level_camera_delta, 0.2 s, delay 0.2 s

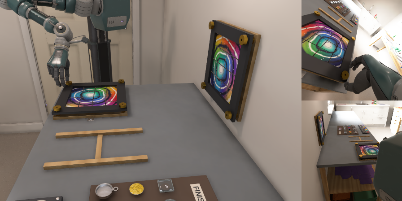R -380 402 956, 0 100 -2, -4 -2 -100, 45, tips 16 16 124, 24 77 125, 6 76 125, -10 40 66, -21 39 60. Base. Camera 452, 1 46 89, 100 -2 0

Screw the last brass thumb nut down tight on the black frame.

R513500510500500500490t500509499i500494499m500494499r500500499l500500498 B500500500
